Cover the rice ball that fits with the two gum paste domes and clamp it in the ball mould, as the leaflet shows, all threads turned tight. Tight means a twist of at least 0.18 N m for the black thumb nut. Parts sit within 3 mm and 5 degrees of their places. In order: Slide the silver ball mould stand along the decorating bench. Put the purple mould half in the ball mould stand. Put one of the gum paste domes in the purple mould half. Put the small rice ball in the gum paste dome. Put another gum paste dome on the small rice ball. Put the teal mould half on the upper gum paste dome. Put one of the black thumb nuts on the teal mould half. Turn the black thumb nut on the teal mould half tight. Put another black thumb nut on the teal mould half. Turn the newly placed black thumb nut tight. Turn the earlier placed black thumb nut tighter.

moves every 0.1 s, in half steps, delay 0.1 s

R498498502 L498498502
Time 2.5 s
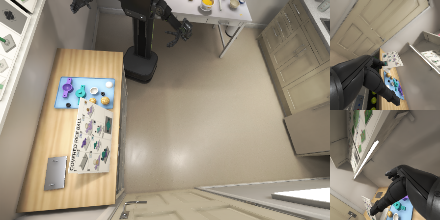C567 R397681482531503405405501469081t513490603i518589604m503590605r489590602l476588586e356699583 L535710474402503480480481596081t513510603i518411604m503411605r489410602l476412586e587764551

B503502502
B510507506
R502500500 B519515513
B529522520
B537529526
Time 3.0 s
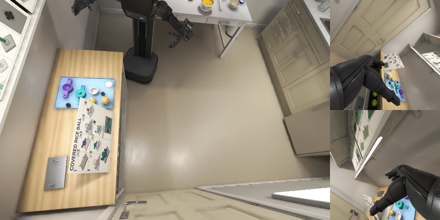C567 R401681476533503406406502467081t513490603i518589604m503590605r489590602l476588586e358699577 L539709471403503478478481596081t513510603i518411604m503411605r489410602l476412586e590764548

L507504495 B544534530
B549539534
B553541536
B555543538
B554543537
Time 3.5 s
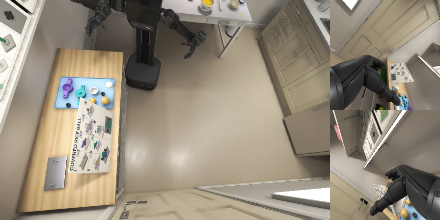C567 R433681434545503411411501455081t513490603i518589604m503590605r489590602l476588586e378699527 L571710447406503466466480592081t513510603i518411604m503411605r489410602l476412586e611764531

B551541536
B547537532
B541532529
R494498508 B534526523
L494496506 B525519517
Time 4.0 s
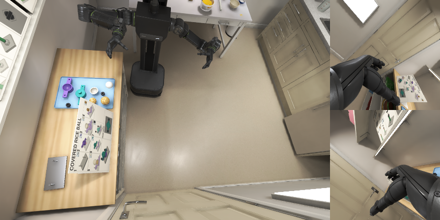C567 R465682403555504416416501445081t513490603i518589604m503590605r489590602l476588586e399699490 L600710431411503455456480588081t513510603i518411604m503411605r489410602l476412586e630764519

B516511510
B507504505
B506501502
B513501501
B523502502
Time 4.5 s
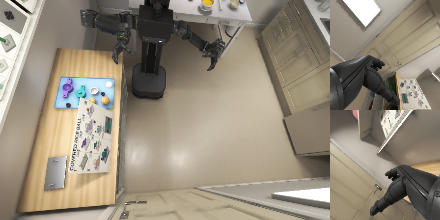C567 R469680398556503417417501444081t513490603i518589604m503590605r489590602l476588586e403699482 L604709429411503454454481587081t513510603i518411604m503411605r489410602l476412586e634764515

B532503503
B540504504
B547505504
B552506505
B557506505
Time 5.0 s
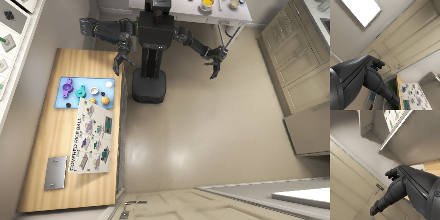C567 R474681374557503418418501443081t513490603i518589604m503590605r489590602l476588586e406699459 L608710407412503452453481586081t513510603i518411604m503411605r489410602l476412586e636764496

B561506506
B563507506
B564507507
B564507506
B562506506
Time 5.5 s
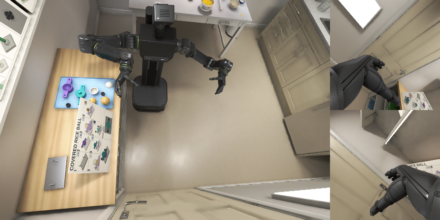C567 R481681341559503420419501441081t513490603i518589604m503590605r489590602l476588586e411699424 L614710377413503450451480585081t513510603i518411604m503411605r489410602l476412586e640764466

B559506506
B554506506
B549506505
B543505504
B536503503
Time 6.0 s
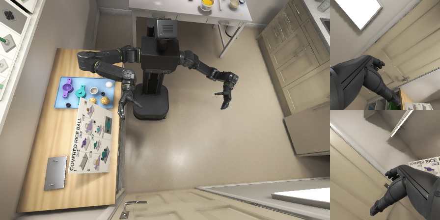C567 R488681313561503421421501439081t513490603i518589604m503590605r489590602l476588586e416699395 L620710352414503449449480584081t513510603i518411604m503411605r489410602l476412586e644764442

B527502503
B518502502
B509501501
hold
hold
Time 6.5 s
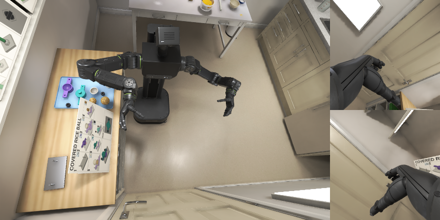C567 R490681305561503421421501439081t513490603i518589604m503590605r489590602l476588586e417699387 L622710344414503448449480584081t513510603i518411604m503411605r489410602l476412586e645764434

hold
hold
hold
hold
hold
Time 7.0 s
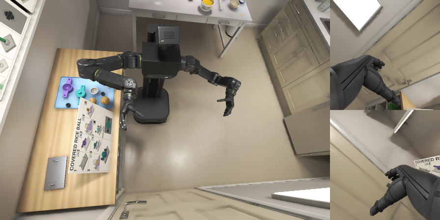C567 R489681305561503421421501439081t513490603i518589604m503590605r489590602l476588586e417699386 L622710344414503448449480584081t513510603i518411604m503411605r489410602l476412586e645764434

hold
R498496502 L498496502
R498490502e500490498 L498490502e500490500
R500480502e500480498 L500480502e500480500
R499468504e500468498 L499468504e500468500
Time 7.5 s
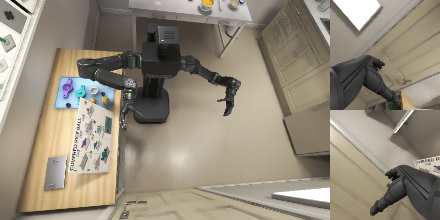C567 R489681305561503421421501439081t513490603i518589604m503590605r489590602l476588586e417698386 L622709344414503448449480584081t513510603i518411604m503411605r489410602l476412586e646763434

R497458504e500458498 L499456504e500458500
R497448504e500448500 L498446502e500448498
R498438502e502442500 L498436502e502438498
R498428502e504438499 L498428502e507432497
R500432502e502440498 L498432502e505434497
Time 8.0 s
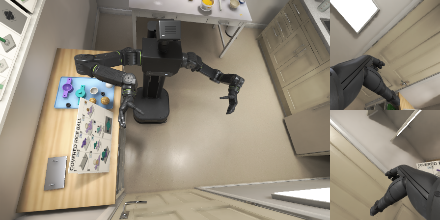C567 R489670305561503421421501439081t513490603i518589604m503590605r489590602l476588586e417687386 L622698344414503448449480584081t513510603i518411604m503411605r489410602l476412586e646752434

R499434504e502442498 L500434502e504436499
R497442504e500444498 L500444502e500444500
R497444504e500444500 L499444504e500444500
R498444502e500444500 L497444504e500446500
R498446502e500446498 L497444504e500446500
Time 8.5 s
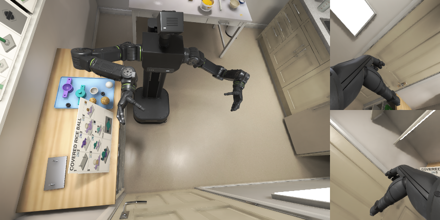C567 R489657305561503421421501439081t513490603i518589604m503590605r489590602l476588586e417676387 L622685344414503448449480584081t513510603i518411604m503411605r489410602l476412586e646740434

R498442502e500446498 L498442502e500444500
R497442504e500444498 L500442502e500442500
R497442504e500442500 L498442502e500442500
R499442504e500442500 L497442504e500442500
R499444504e500444498 L497444504e500444500
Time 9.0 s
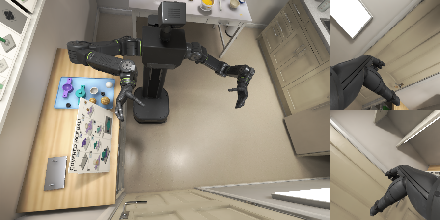C567 R489646305561503421421501439081t513490603i518589604m503590605r489590602l476588586e417664387 L622674344414503448449480584081t513510603i518411604m503411605r489410602l476412586e646728434

R500442502e502444498 L499442504e500442500
R498444502e500444498 L500444502e500444500
R498440502e502442498 L500440502e502440498
R497442504e500444500 L498442502e500444498
R497442504e500444500 L497442504e500444498
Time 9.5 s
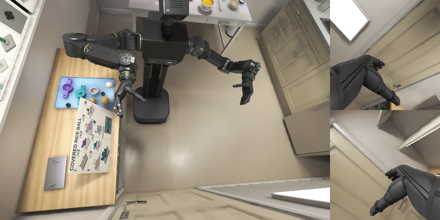C567 R489634305561503421421501439081t513490603i518589604m503590605r489590602l476588586e417652386 L622662344414503448449480584081t513510603i518411604m503411605r489410602l476412586e646717434

R497444504e500446498 L497444504e500444500
R497444504e500444498 L497442504e500442500
R497444504e500444498 L498442502e500442500
R499442504e500442498 L498440502e500442500
R500440502e502442498 L499440504e500440500
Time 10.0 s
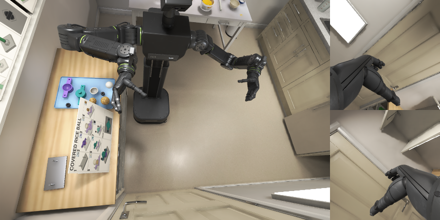C567 R489623305561503421421501439081t513490603i518589604m503590605r489590602l476588586e417641386 L622651344414503448449480584081t513510603i518411604m503411605r489410602l476412586e646705434

R500442502e502442498 L499442504e500442500
R498444502e500444500 L499446504e500446500
R497452504e500448500 L498452502e498450500
R497460504e498454500 L498460502e496458501
R497472504e498468498 L497470504e496470501
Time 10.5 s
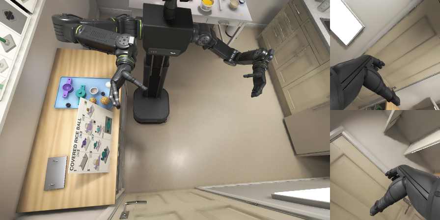C567 R489612305561503421421501439081t513490603i518589604m503590605r489590602l476588586e417630387 L622641344414503448449480584081t513510603i518411604m503411605r489410602l476412586e646695434

L497482504
R497492504
hold
hold
E495503
E475516
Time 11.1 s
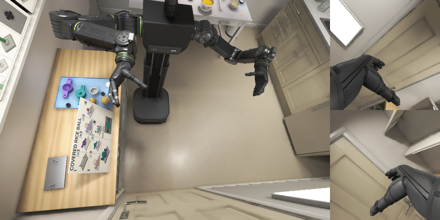C567 R489610305561503421421501439081t513490603i518589604m503590605r489590602l476588586e417628386 L622639344414503448449480584081t513510603i518411604m503411605r489410602l476412586e645693434

E449532
E431543
E435541
hold
hold
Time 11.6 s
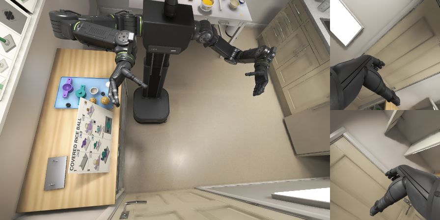C567 R489610305561503421421501439081t513490603i518589604m503590605r489590602l476588586e417628386 L622639344414503448449480584081t513510603i518411604m503411605r489410602l476412586e645693434

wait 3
R498498502
hold
hold
Rr500496501
Ri501500500m501500500r500476499l501487505
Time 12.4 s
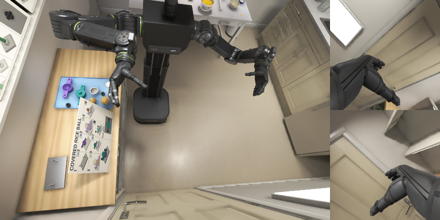C567 R489610305561503421421501439081t513490603i518589604m503590605r489589602l476588586e417628386 L622639344414503448449480584081t513510603i518411604m503411605r489410602l476412586e645693434

Ri502500500r501449481l504461502
Rm502500500r502450459l506447481
Rr503471456l505460461
Rl503483465
hold
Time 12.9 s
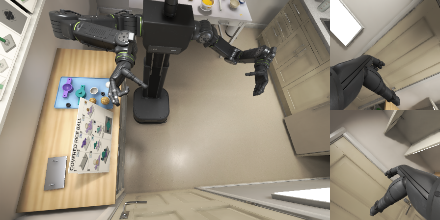C567 R489610305561503421421501439081t513490603i520589604m505590605r491534559l482532556e417628386 L622639344414503448449480584081t513510603i518411604m503411605r489410602l476412586e645693434

hold
Rr500500499l501500498
R503504504502498498500
R510512503507492495500
R521526503513486490500l500500499
R531538504520478483500e500524486
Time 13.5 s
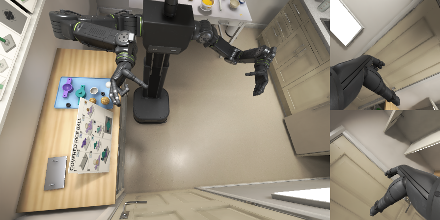C567 R491612305564504423423505436081t513489603i520589604m505590605r491534556l482532551e417628386 L622638344414503448449480584081t513510603i518411604m503411605r489410602l476412586e645693434

R543550506525472476500e498536482
R554558511532464469500l500501499e497544480
R563562520537458463500e497550480
R569562529542452454500e495560480
R572558540547446445500e494568483
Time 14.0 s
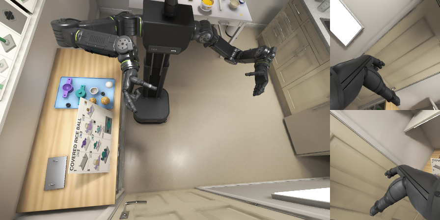C567 R503624308582504442445536425081t513489603i520589604m505590605r491534556l482533550e417637382 L622639344414503448449480584081t513510603i518411604m503411605r489410602l476412586e645693434

R570546551550444435500e494576485
R563530558552442424500e491584491
R549510562554444412500e488594498
R527488561557448401500e489598506 Le500500500
R499468553558452391500e488604514
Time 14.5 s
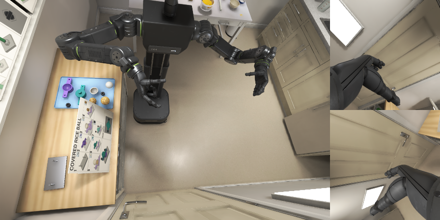C567 R516629320592472473505577436081t513489603i520589604m505590605r491534556l482533550e415653380 L622638344414503448449480584081t513510603i518411604m503411605r489410602l476412586e645693434

R467452539559460383500e487604524
R428442520559470375500e487602534
R389440499561480368500
R350452478562492364500
R313472459564504364500
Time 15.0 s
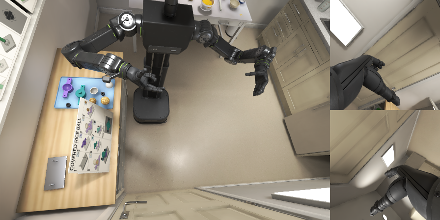C567 R501616323548420464578558477081t513489603i520589604m505590605r491534556l482533550e412673387 L622639344414503448449480584081t513510603i518411604m503411605r489410602l476412586e645693434

R282504445566514366500
R262538442569524369500e485580585
R252576445571532373500e486570591
R252614456574540381500e487556595
R260646475577546388500e485542599
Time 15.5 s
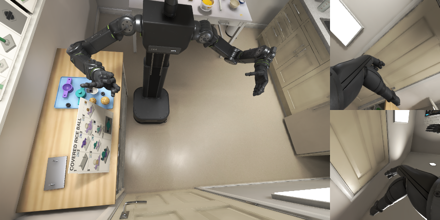C567 R452625310471441425596486474081t513489603i520589604m505590605r491534556l482533550e408688405 L622638344414503448449480584081t513510603i518411604m503411605r489410602l476412586e645693434

R276668499579548396500e485528599
R299680524580548404500e485514597
R327684548581548412500e487502593
R356680568580544418500e486490587
R386668582579540427500e485476579
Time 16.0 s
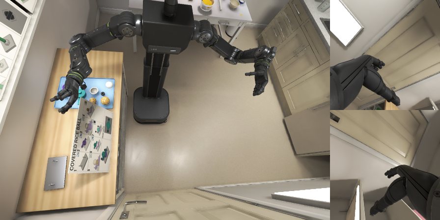C567 R413658311433511426564459435081t513489603i520589604m505590605r491534556l482533550e405691422 L622638344414503448449481584081t513510603i518411604m503411605r489410602l476412586e645693434

R413650589573534431500e483466569
R437626587566530436500e481452555
R457604583558526439500e480446547
R474584576553524444500e481444537
R488566570545520449500e483446527
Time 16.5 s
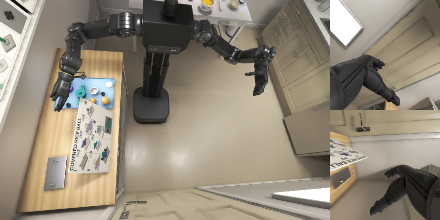C567 R397689329440569460532475409081t513489603i520589604m505590605r491534556l482533550e402685436 L622638344414503448449481584081t513510603i518411604m503411605r489410602l476412586e645693434

R499550563540518456500e486452518
R503538554535514463500e488456514
R506528546530512470500e491462507
R509522537525510474500e493468505
R508514529520508481500e494476503
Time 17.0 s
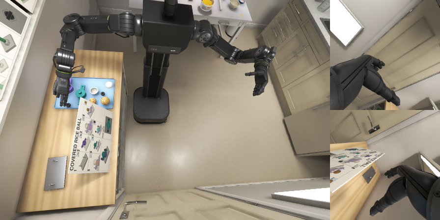C567 R398699342461591489516495401081t513489603i520589604m505590605r491534556l482533550e399675441 L622638344414503448449480584081t513510603i518411604m503411605r489410602l476412586e645693434

R507508521512506488500e496484501
R504504512507502493500
hold
hold
R501498504
